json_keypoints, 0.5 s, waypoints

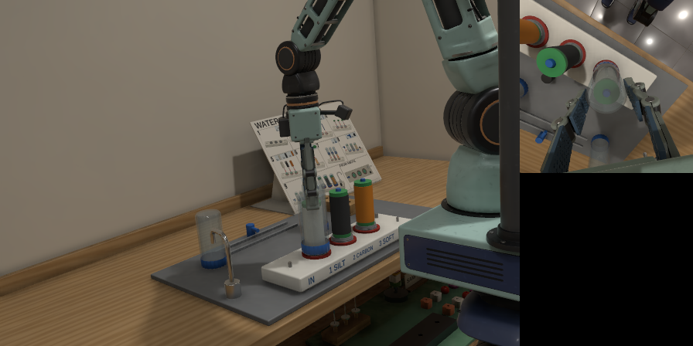R 376 57 1035, 0 0 -100, -71 71 0, 57. Base. Camera -392 891 1353, 72 -66 -22, -69 -72 -11
{"arm": {"points": [375.9, 56.6, 1155.2, 403.0, 29.3, 1035.1, 348.3, 83.8, 1035.2]}, "base": [0.0, 0.0, 0.000]}

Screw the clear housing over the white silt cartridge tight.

{"arm": {"points": [376.0, 57.7, 1155.7, 411.3, 28.0, 1035.7, 340.4, 87.0, 1035.7]}}
